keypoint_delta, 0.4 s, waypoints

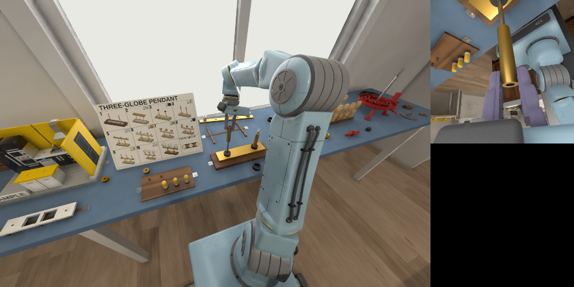R 51 363 482, -9 91 -41, 98 0 -20, 16. Base. Camera 1429, 0 69 72, 100 0 0

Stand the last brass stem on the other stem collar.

R500560500516499498484499504
